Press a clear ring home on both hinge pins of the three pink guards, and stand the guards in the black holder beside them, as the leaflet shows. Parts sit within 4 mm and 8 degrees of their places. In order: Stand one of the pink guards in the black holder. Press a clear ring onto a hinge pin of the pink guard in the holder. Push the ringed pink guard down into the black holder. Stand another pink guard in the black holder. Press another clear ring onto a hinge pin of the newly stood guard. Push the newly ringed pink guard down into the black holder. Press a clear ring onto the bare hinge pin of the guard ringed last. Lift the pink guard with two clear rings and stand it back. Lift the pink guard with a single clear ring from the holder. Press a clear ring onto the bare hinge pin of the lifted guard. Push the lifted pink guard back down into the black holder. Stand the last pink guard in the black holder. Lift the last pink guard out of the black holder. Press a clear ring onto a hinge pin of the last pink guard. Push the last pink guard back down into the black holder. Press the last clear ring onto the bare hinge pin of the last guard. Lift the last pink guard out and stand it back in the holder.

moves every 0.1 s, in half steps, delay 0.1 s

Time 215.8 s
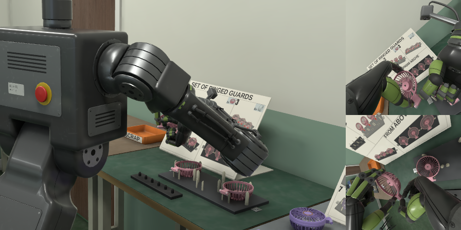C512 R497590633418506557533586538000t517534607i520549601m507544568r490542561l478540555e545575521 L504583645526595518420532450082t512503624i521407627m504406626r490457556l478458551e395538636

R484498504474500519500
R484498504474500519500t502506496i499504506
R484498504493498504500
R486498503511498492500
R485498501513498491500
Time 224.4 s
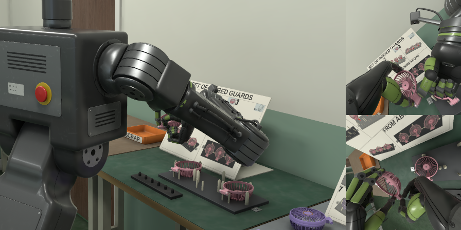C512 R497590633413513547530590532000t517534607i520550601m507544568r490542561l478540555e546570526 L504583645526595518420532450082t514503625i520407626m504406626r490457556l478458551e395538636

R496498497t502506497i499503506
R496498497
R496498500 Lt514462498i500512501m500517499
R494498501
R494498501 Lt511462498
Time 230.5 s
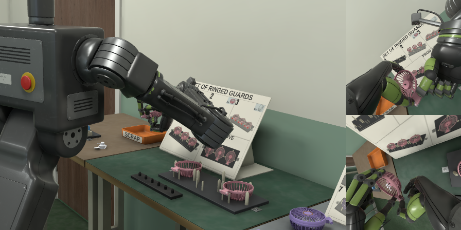C512 R481589665412513546530590532009t517530607i518565608m506543574r490540566l479539559e529570559 L488583677527595517421532448082t515501625i523405626m506404626r490457556l478458551e379538669

hold
hold
hold
hold
Rt501501499
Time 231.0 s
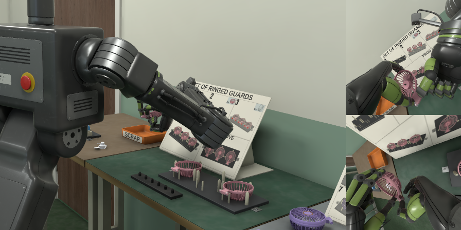C512 R481589665412513546530590532010t517529607i518565608m506543574r490540566l479539559e529570559 L488583677527595517421532448082t515501625i523405626m506404626r490457556l478458551e379538669

R499504498e499506503 L499504498e502506499
R499516498e499518503 L499516498e502518499
R499532498e499534503 L498532496e502534499
R499544498e498544501 L498544496e502546499
R498554496t500501500e496550500 L499552498e502552499
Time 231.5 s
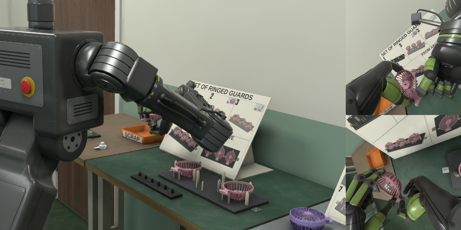C512 R481593665412513546530590532009t518530606i518565608m506543574r490540566l479539559e529574559 L488587677527595517421532448082t515501625i523405626m506404626r490457556l478458551e379542669

R499546498e496546502 L499544498e502546499
R499538498e499542503 L499538498e502540499
R499538498e499540503 L499536498e500540500
R499540498e499540503 L499538498e502542499
R499538498e499540503 L499536498e502540499
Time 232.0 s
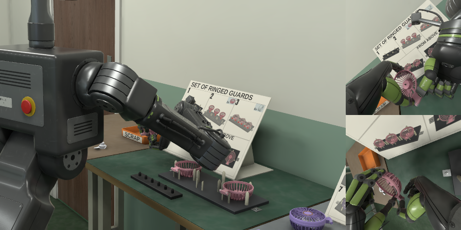C512 R481606665412513546530590532009t518530606i518565608m506543574r490540566l479539559e529586559 L488600677527595517421532448082t515501625i523405626m506404626r490457556l478458551e379555669

R499538498e499540503 L499536498e503538501
R499534498e499540503 L499534498e501536502
R499524498e502536504 L499524498e501532502
hold
Rt499501500
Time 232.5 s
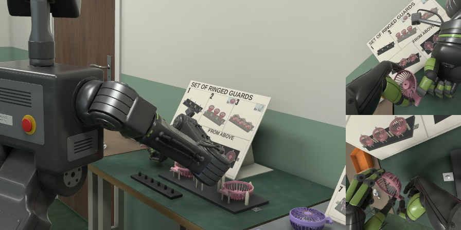C512 R481616665412513546530590532009t518530606i518565608m506543574r490540566l479539559e529597559 L488609677527595517421532448082t515501625i523405626m506404626r490457556l478458551e379565669

hold
hold
hold
hold
R497498499 Lt500465499
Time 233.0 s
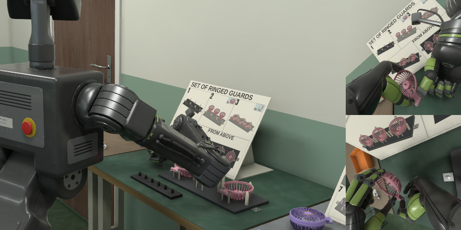C512 R481616665412513546530590532009t517530606i518565608m506543574r490540566l479539559e529597559 L488609677527595517421532448082t515501625i523405626m506404626r490457556l478458551e379565669

R497496499t501500500
hold
R496496497
R496494497
hold
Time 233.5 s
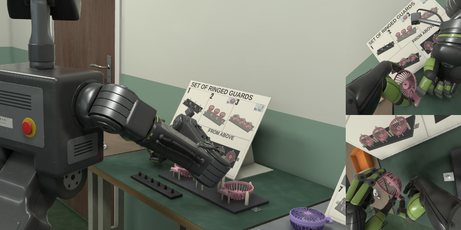C512 R481616665412513546530590532009t518530606i518565608m506543574r490540566l479539559e529597559 L488609677527595517421532448082t515501625i523405626m506404626r490457556l478458551e379565669

R499496498
R499496498
hold
hold
hold
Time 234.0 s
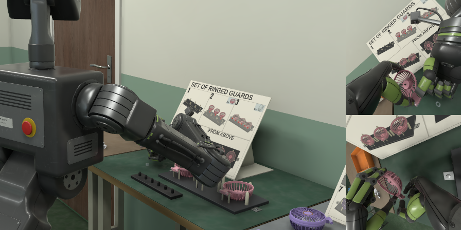C512 R480615665412513546530590532009t518530606i518565608m506543574r490540566l479539559e529597559 L488609677527595517421532448082t515501625i523405626m506404626r490457556l478458551e379565669

R499494498 L499494498
R499484498e500486500 L499484498e500486500
R499468498e500468500 L499468498e500470500
R499454498e501456502 L499452498e500456500
R499446498e501454502 L499446498e500452500
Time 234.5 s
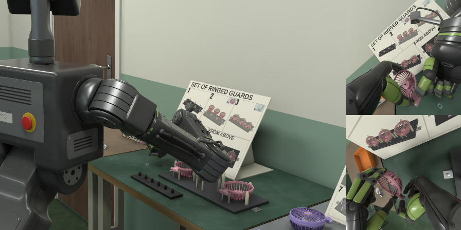C512 R480610665412513546530590532009t518530606i518565608m506543574r490540566l479539559e529594559 L488605677527595517421532448082t515501625i523405626m506404626r490457556l478458551e379562669

R499446498e501454502 L499448498e500454500
R499454498e499458503 L499454498e500458500
R498460496e498462501 L499460498e500460500
R499460498e498460501 L499458498e500460500
R499456498e499458503 L499454498e500458500
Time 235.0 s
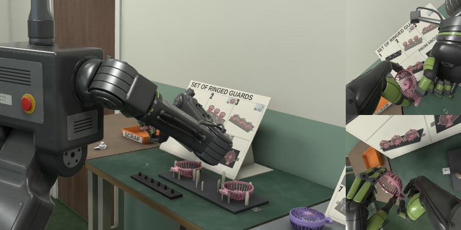C512 R480598665412513546530590532009t518530606i518565608m506543574r490540566l479539559e530582559 L488592677527595517421532448082t515501625i523405626m506404626r490457556l478458551e379550669

R499456498e499458503 L498456496e502460499
R498460496e498460501 L498462496e502462499
R499470498e497464499 L499470498e502466499
R499486498e496480500 L499484498e502480499
hold
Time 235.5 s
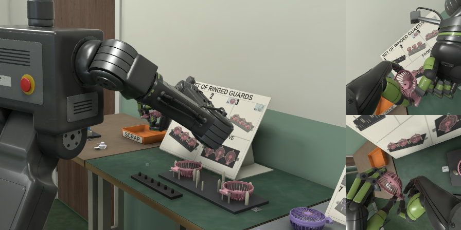C512 R481588665412513546530590532009t518530606i518565608m506543574r490540566l479539559e529571559 L488583677527595517421532448082t515501625i523405626m506404626r490457556l478458551e379539669

hold
hold
R499494498
R501496497 L497496499
R513496491503496496500 L486496508501498502500
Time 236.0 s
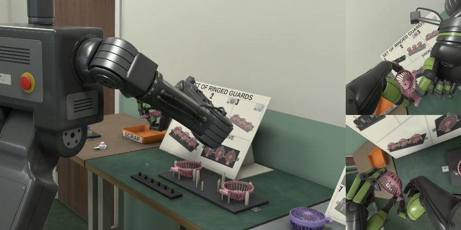C512 R481588665412513546530590532009t518530606i518565608m506543574r490540566l479539559e529570559 L488583677527595517421532448082t515501625i523405626m506404626r490457556l478458551e379539669

R527498483504492491500 L469496519500496504500
R528504485506480478500 L454498529499494507500
R516514491511468462500 L446498534500494509500
R505520497516460453500 L450498534500496509500
R498524501517456448500 L461498525499496507500
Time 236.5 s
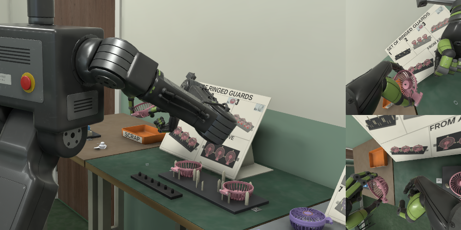C512 R486591662410525535539582542009t518530606i518565608m506543574r490540566l479539559e531567558 L479583683522596518421528445082t515501625i523405626m506404626r490457556l478458551e372537669

R496526502516454446500 L477498512
R496524500516454446500
R495524498518454445500
R493524499518454445500
R492526498519454447500e497480524
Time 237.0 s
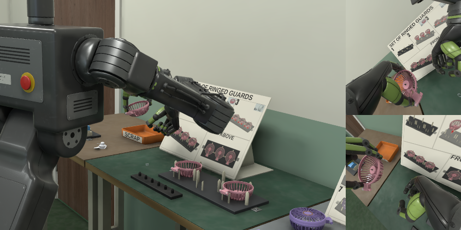C512 R485600662428569503547546575009t518530606i518565608m506543574r490540566l479539559e531562566 L473583687519597518421526444082t515501625i523405626m506404626r490457556l478458551e368535669

R492526498519454447500
R492528498516454446500
R489528497516454446500
R490530494518456449500
R490532494516460453500
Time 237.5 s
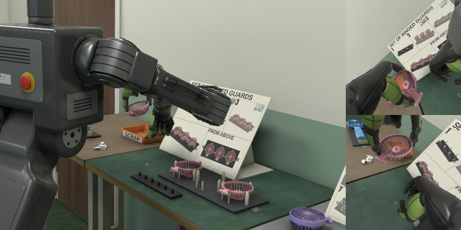C512 R485609661472596494524513596009t518530606i518565608m506543574r490540566l479539559e529559571 L474583687519597518421526444082t515501625i523405626m506404626r490457556l478458551e368535669

R493536495513468461500
R495536496512474471500
R497526495507484483500
hold
hold
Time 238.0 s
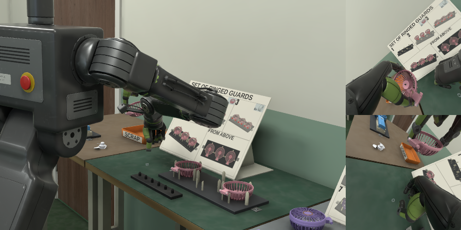C512 R485618661500600501501499600009t518530606i518565608m506543574r490540566l479539559e528561572 L474583687519597518421526444082t515501625i523405626m506404626r490457556l478458551e368535669

hold
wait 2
R504498498
L501496497
hold
Lt501466499i499514501
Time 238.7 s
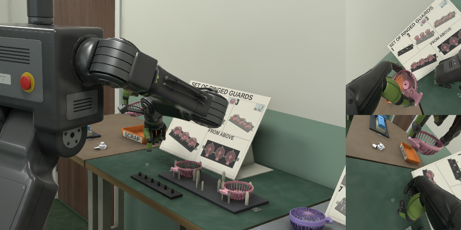C512 R485618661500600500502500600009t518530606i518565608m506543574r490540566l479539559e528561572 L474583687519597518421525444082t515501625i523405626m506404626r490457556l478458551e368535669

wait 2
R496514497
R494532497
R492542498497500499500
R493540499e486514508
R495534498e489512506
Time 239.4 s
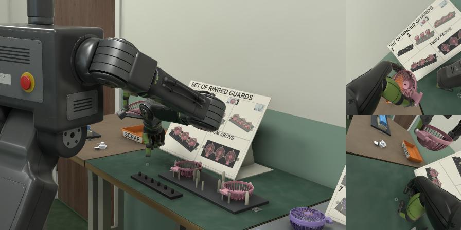C512 R484624661500600500502500600009t518530606i518565608m506543574r490540566l479539559e526564572 L474583687519597518421526444082t515502625i523406626m506404626r490457556l478458551e368535669

R498528496e491512500 Le503494501
R501516497e495508498
R501504497e498502501
hold
hold
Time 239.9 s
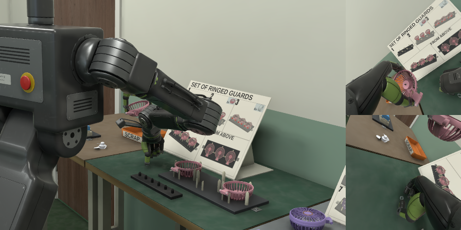C512 R483631661500600499502501600009t518530606i518565608m506543574r490540566l479539559e524566572 L474583687519597518421526444082t515502625i523406626m506404626r490457556l478458551e368535669

hold
R502502499
R502506499503500501500
R502508499
R502506499
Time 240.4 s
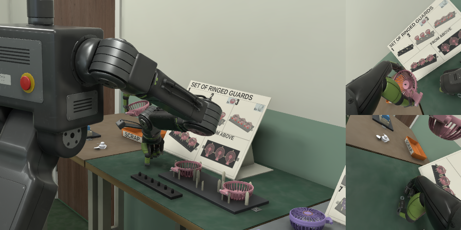C512 R483632661500600500502500600009t518530606i518565608m506543574r490540566l479539559e524566572 L474583687519597518421526444082t515502625i523406626m506404626r490457556l478458551e368535669

R499504498
R499504498
R501504497
R501498497i500500501
hold
hold
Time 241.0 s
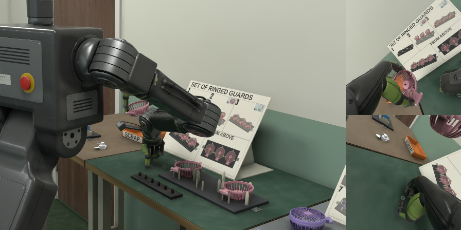C512 R484633661500600500502500600008t518530606i518564608m506543574r490540566l479539559e524567572 L474583687519597518421526444082t515502625i523406626m506404626r490457556l478458551e368535669

hold
hold
hold
R500496496
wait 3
Rt500505500i501495500
hold
Ri501494500
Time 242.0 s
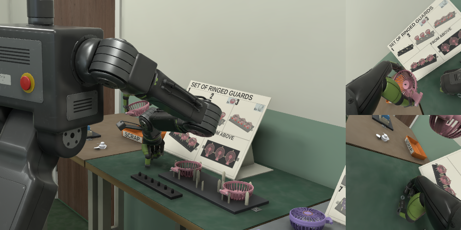C512 R484633661500600500502500600007t518531606i518563608m506543574r490540566l479539559e524567572 L474583687519597518421526444082t515502625i523406626m506404626r490457556l478458551e368535669

Ri500494500
Ri500495500
Rt500497500
Rt500499499i500498498
Rt501503497i501497497m500500497r500500497l500500498
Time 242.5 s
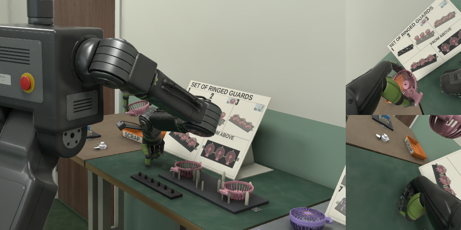C512 R484632661500600500502500600000t518535607i518556609m506543574r490540566l479539559e524567572 L474583687519597518421526444082t515502625i523406626m506404626r490457556l478458551e368535669

Rt501505497i501497497
Rt501506498i501496499m500500497r500500497l501500497
Ri501495498m500500497r500500497
Rt500505498m500500497r500500497l501501497
Ri501494497m500500497r500500497
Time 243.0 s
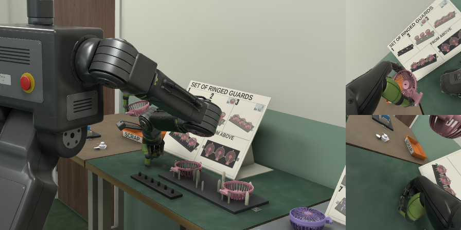C512 R484632661500600500502500600000t518535606i519555608m506543570r490540562l479539556e524567572 L474583687519597518421526444082t515502625i523406626m506404626r490457556l478458551e368535669

Rm500500497r500500497l500500498
Rm500500497l500500498
R499492498m500500497r500501497l500500498
R499484498
R501470497m500501498l500501499
